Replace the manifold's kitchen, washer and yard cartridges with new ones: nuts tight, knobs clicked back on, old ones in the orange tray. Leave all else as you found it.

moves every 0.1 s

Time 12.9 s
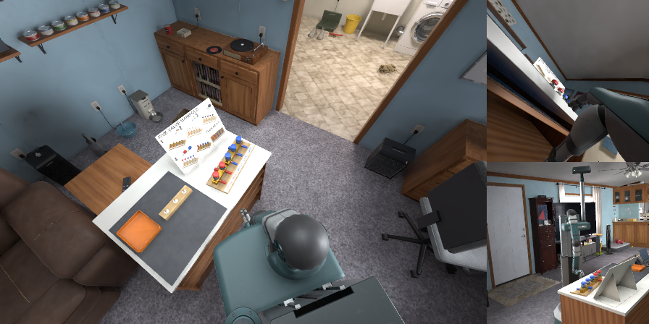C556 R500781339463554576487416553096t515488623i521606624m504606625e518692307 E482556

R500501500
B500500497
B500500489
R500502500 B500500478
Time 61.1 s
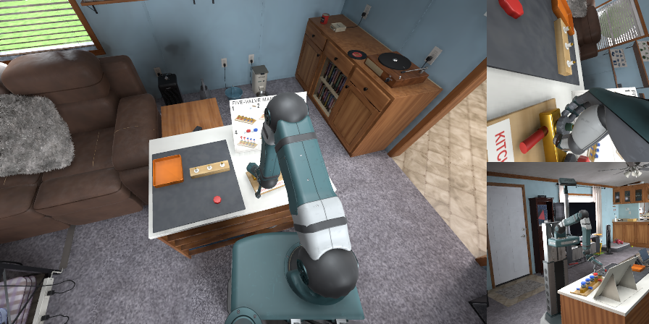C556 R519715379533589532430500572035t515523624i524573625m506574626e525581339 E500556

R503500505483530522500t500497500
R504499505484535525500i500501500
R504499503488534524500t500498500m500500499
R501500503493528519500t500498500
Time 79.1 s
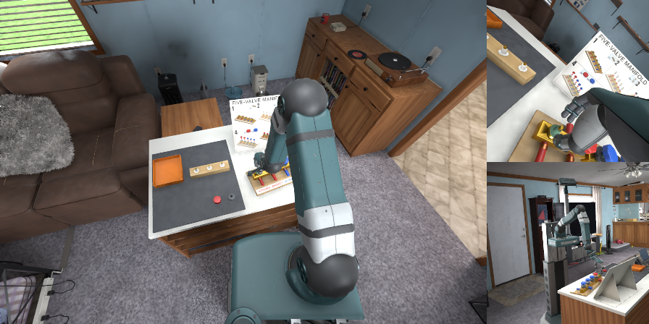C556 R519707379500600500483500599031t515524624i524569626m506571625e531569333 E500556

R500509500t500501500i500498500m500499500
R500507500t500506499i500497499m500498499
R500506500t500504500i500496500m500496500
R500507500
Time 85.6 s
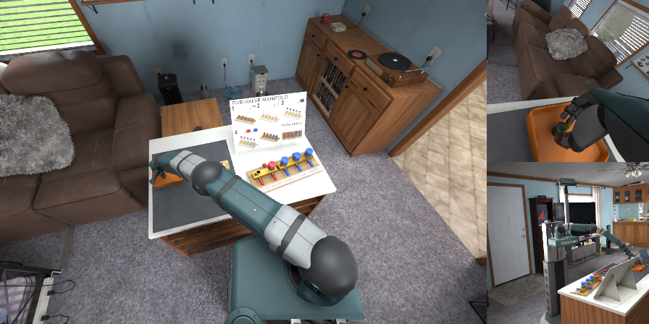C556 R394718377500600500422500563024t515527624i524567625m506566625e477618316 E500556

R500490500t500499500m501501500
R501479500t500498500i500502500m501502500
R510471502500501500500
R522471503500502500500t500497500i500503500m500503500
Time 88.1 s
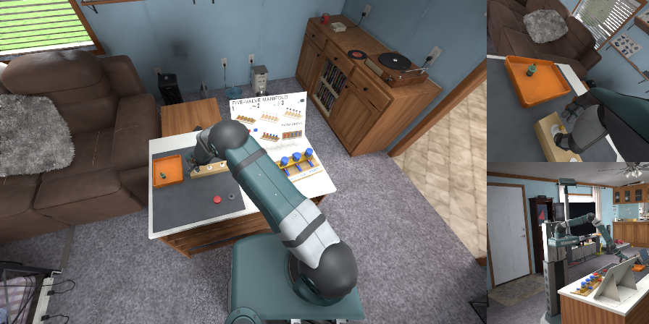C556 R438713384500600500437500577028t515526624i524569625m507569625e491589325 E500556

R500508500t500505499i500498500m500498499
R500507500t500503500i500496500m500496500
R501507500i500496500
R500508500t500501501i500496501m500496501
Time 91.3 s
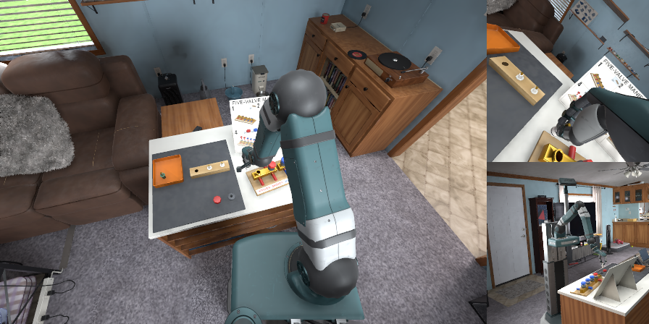C556 R507693378499600500474500597003t516537624i523553625m506557626e525558324 E500556

R550505505500511499500
R534514505500507499500
R517520503500503499500
R505516502
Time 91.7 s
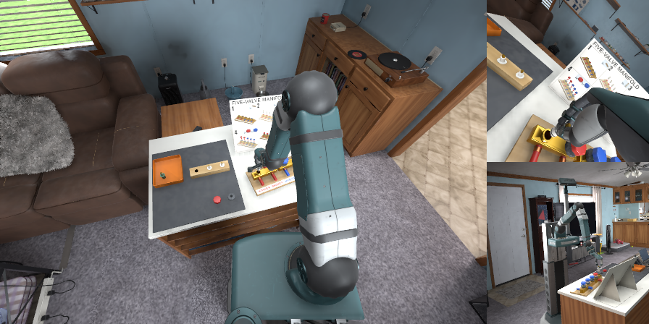C556 R519699379500600500483500598003t516537624i523553625m506557625e531561328 E500556

R502508501
R502503500
Rt498510497i500498499m500492496
hold
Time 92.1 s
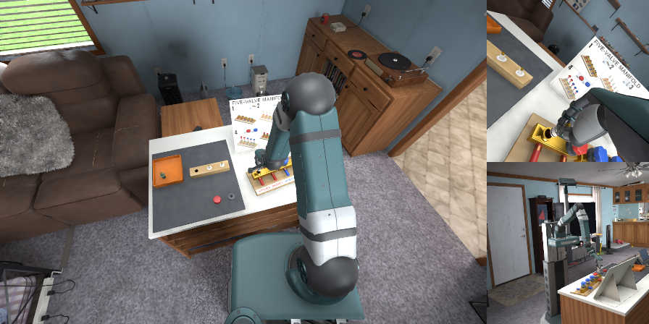C556 R519700379500600500483500598003t515537624i524552625m506557625e531563329 E500556

R500502500
hold
R500501500
hold
hold
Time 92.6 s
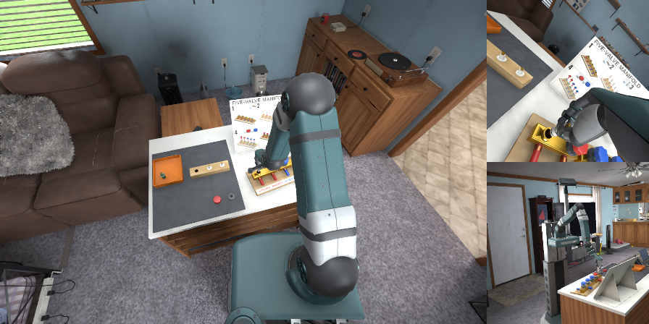C556 R519700379500600500483500598003t515536624i524552624m506557625e531563329 E500556

R498507500501496498500t498510497i499500500m500491496
R497514501502493496500
R498515501502494496500
R499511501502497498500
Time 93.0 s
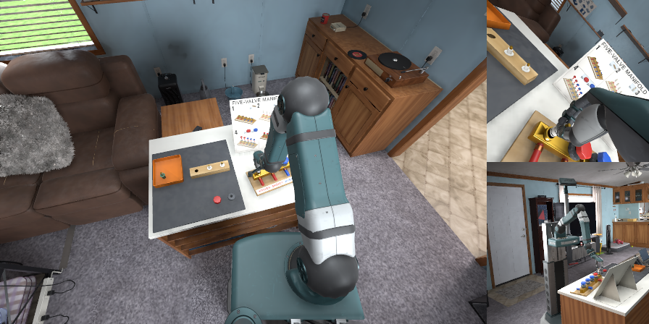C556 R519704380505600503475498597004t515536624i523553625m506557626e531567332 E500556

R500508499
R500507499
R500510500
R500512500
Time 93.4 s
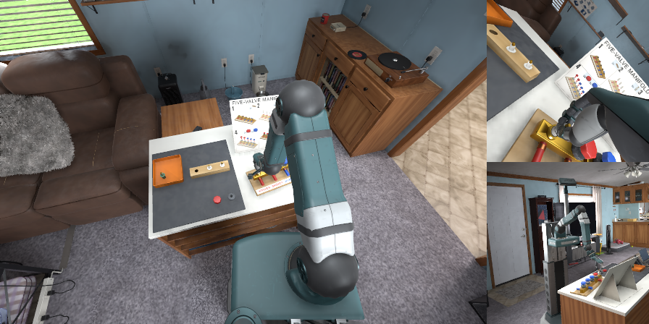C556 R518708380505600503475498597004t515536624i523553625m506557626e530570334 E500556

R500514500
R500514500t498508497m499493496
R500509500t499503499m500498499
Rt500499500i500501500m500501500
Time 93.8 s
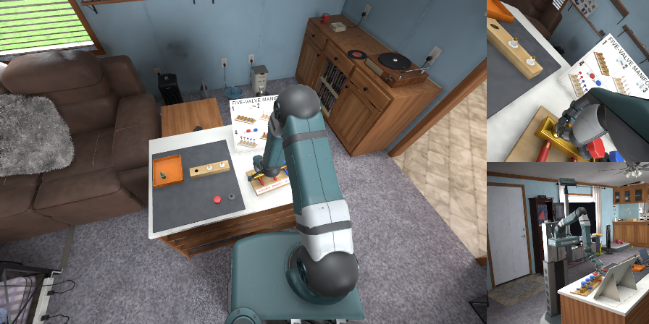C556 R518712380505600503475498597005t515536624i523553625m506558626e530574336 E500556

Rt500497500i500504500m500503500
R500502500t500495500i500506500m500505500
Rt500489500i501514500m500510499
Rt500492500i501511501
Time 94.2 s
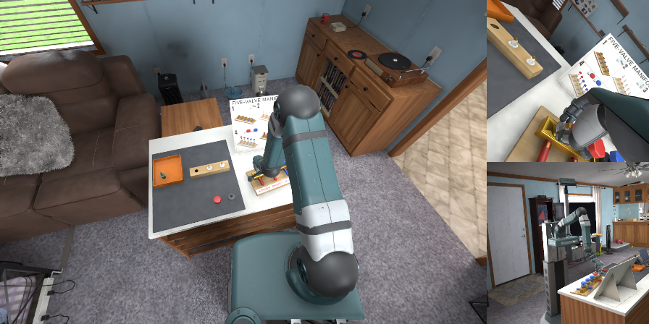C556 R518712380505600503475498597021t515528624i523563625m506565625e530574336 E500556

Rt500496500m500505500
Rm500501500
hold
Rm500499500
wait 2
R501490500499502501500
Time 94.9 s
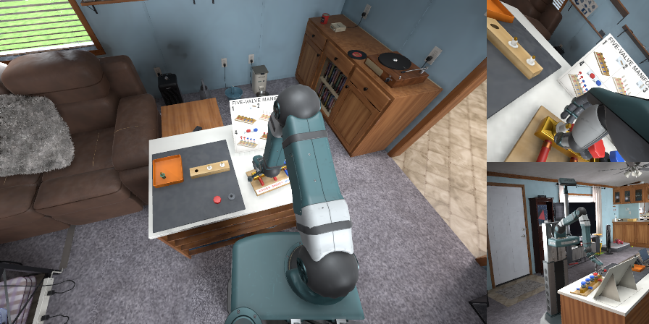C556 R518712380505600503475498597026t515526624i524567625m506567625e530574336 E500556

R500479498498504503500
R493475491498503503500
R483477483498500503500
R472485476498495502500
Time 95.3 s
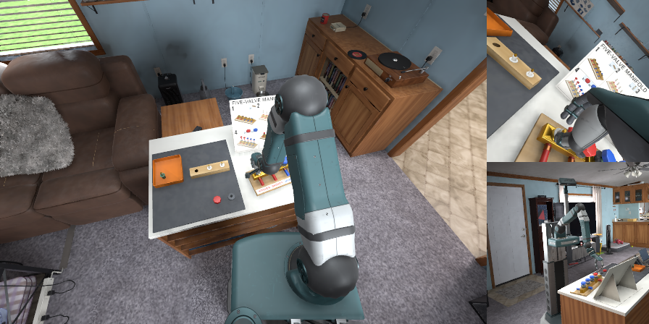C556 R514701375500600501477499597026t515526624i524567625m506567625e529565330 E500556

R465495470499491501500
R461500467500489500500
R461500468500488500500t500498500i500502500m500502500
R463503470499489500500
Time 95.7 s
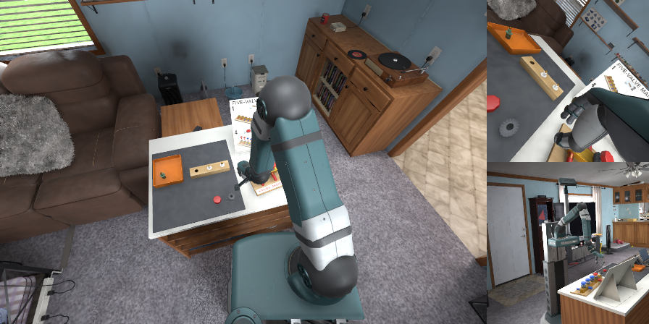C556 R498700362500600500462500592027t515526624i524568626m506568625e519562325 E500556

R467507473499490500500t500496500i500504500m500504500
R475510479500492500500
R481510485500494501500t500495500i500505500m500505500
R487511490500496501500
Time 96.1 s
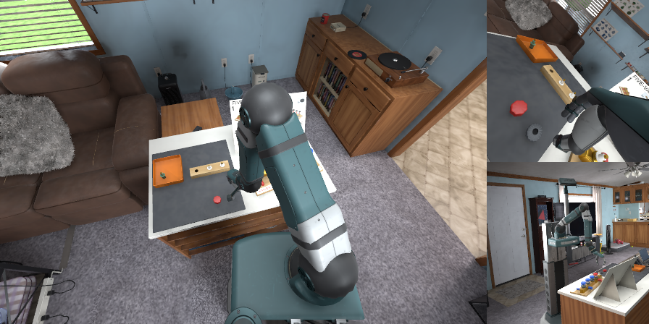C556 R489704354500600500452500588036t515521624i524573626m506573625e511564323 E500556

R491512493t501495500i500505500m500505500
R492512494500498500500
R493511494500498500500t500495500i500505500m500505500
R494511495500498500500t500496500
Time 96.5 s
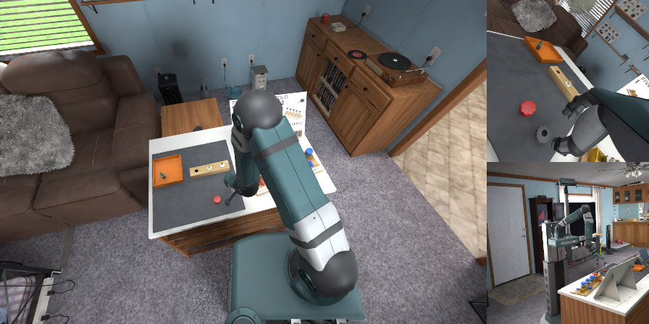C556 R486708351500600500449500586047t515516624i524578626m506578625e507568324 E500556

R495511495500498500500
R496509497
R498505499
R500503500
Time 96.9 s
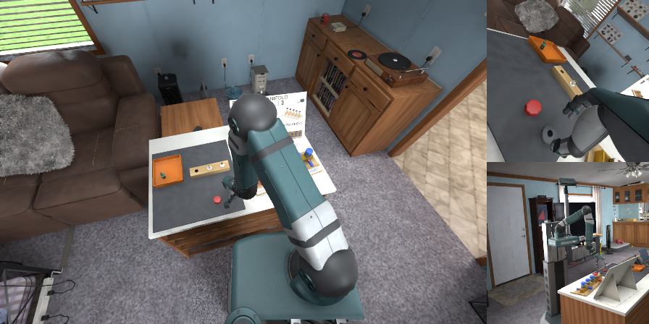C556 R485711350500600500448500585050t515515624i524579626m506580625e505571325 E500556

hold
hold
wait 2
R501513500
R500525500t500502500i500499500
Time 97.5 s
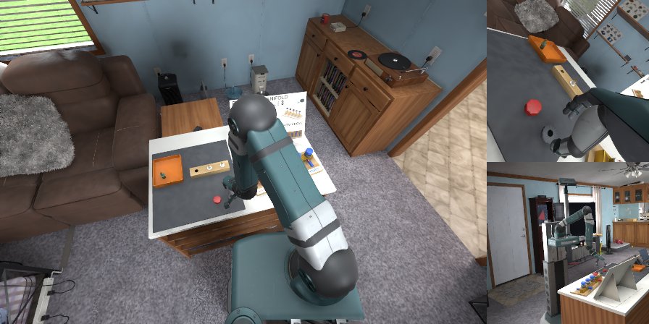C556 R485713351500600500448500585050t515515624i524579626m506580625e504573326 E500556

R500529500t500506500i500497500m500498500
R500526500t500503500m500497500
R501520500t500504500m500498500
R500515500t500504500i500495500m500496500
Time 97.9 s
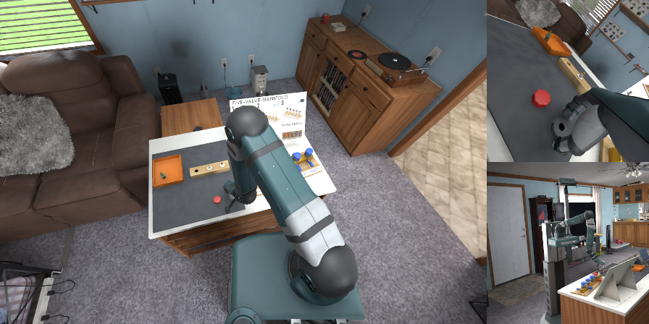C556 R485724350500600500448500585044t515518624i524577626m506577625e502584330 E500556

R499509500i500494500m500493500
R500505499t500504500i500494500m500495500
Rt500504500i500494500m500495500
Rm500495500
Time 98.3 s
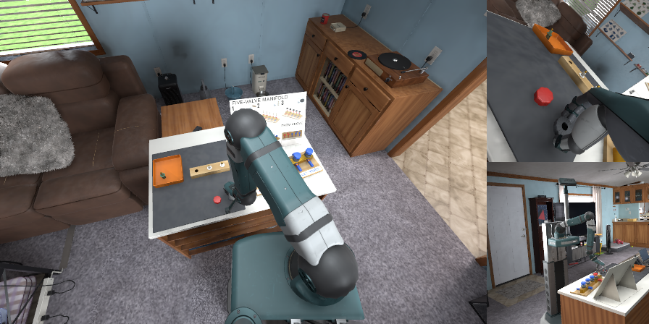C556 R485726350500600500448500585034t515522624i524571626m506572625e501586331 E500556

Rt500501500i499498500m500499500
Rt500505499i499498499m500499499
R500500500t500505499
R501492501t500507499i500496499m500497499
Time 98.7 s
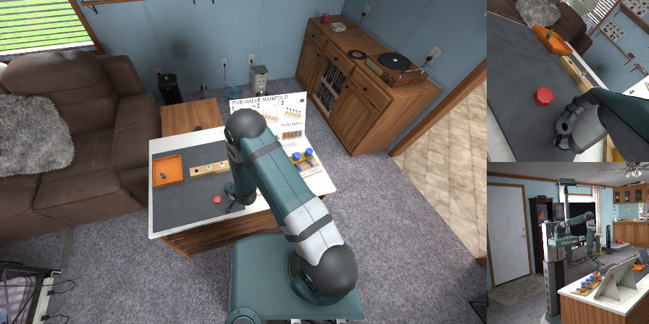C556 R485725350500600500448500585033t515523624i524570625m506571625e501586331 E500556

R501481501
R504468502500501500500
R507460506500502500500
R514459512500505500500
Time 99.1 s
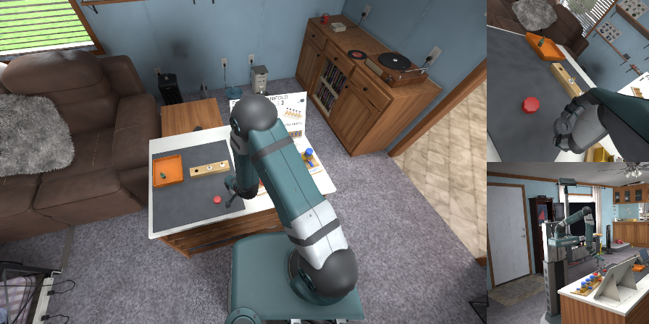C556 R487711352500600500450500587032t515523625i524569625m506570625e505573327 E500556

R520463517499507500500
R528474524499509500500
R535487529500511500500
R538497532500512500500
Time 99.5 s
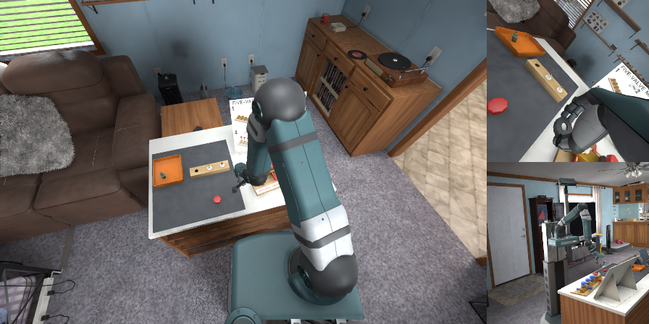C556 R499701363500600500463500593032t515523625i524569625m506570625e517562325 E500556

R539502533500512500500
R539504532500511500500
R538504530500510499500
R533503525500508499500
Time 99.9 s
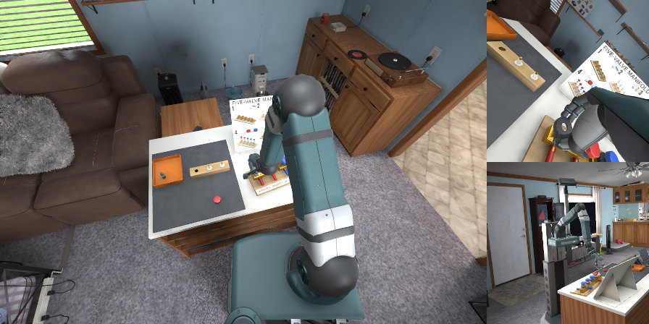C556 R514702375500600499479501598032t515523625i524569625m506570625e527564329 E500556

R525503519500506500500
R514503511501504500500
R506503504
hold
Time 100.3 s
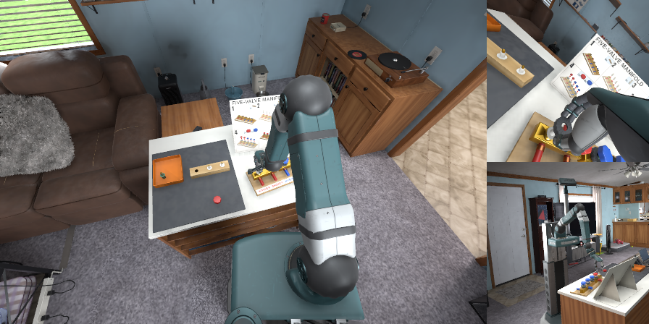C556 R519703379500600500483500599032t515523625i524569625m506570625e531565331 E500556

R501502500
hold
hold
hold
R500508500
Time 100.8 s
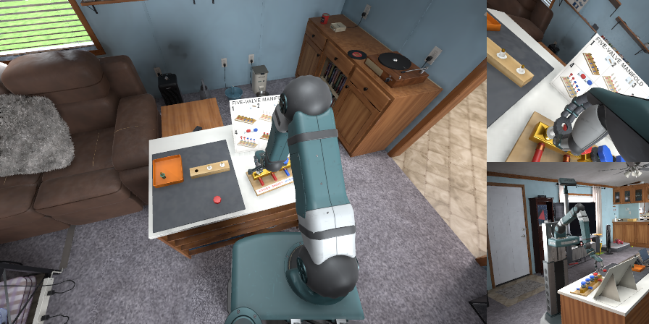C556 R519703379500600500483500599032t515523625i524569625m506570625e531566331 E500556

R500515501
R499517502499500500500
R499514501
R500511500
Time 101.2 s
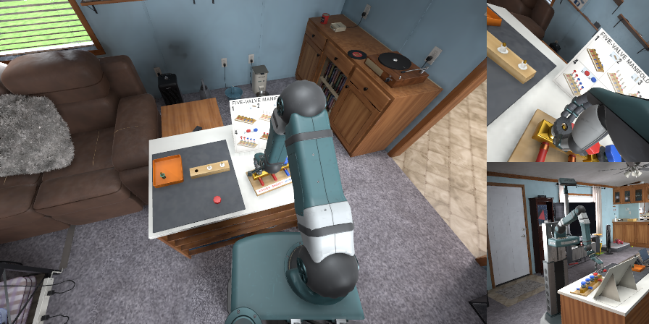C556 R519709380500600499483501599032t515523625i524569625m506570625e531571334 E500556

R501509500
R500510500
R500511499
R500508499
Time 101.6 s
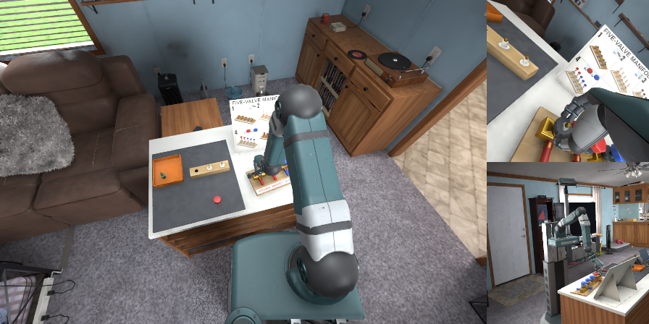C556 R519713380500600499483501599032t515523624i524569625m506571625e530574336 E500556

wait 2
Rt501503500i500498500m500498500
Rt500499500i500499500m500499500
Rt500498500i500502500m500502500
Rt500496500i500504500m500504500
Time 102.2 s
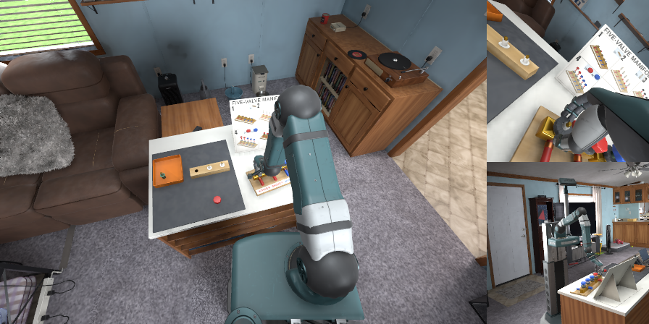C556 R519713380500600499483501599034t515522625i525570626m506571625e530575337 E500556

Rt500496500i500505500m500505500
Ri500503500m500503500
Ri500502500m500501500
Ri499501500
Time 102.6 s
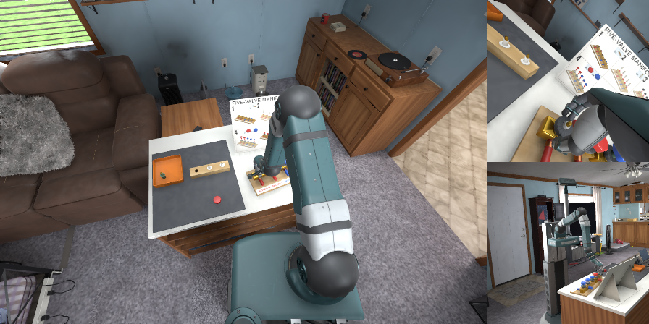C556 R519713380500600499483501599042t515518625i525575626m506576625e530575337 E500556

R494501495500498500500
R481502485501495500500
R486503485
R508503496500502500500
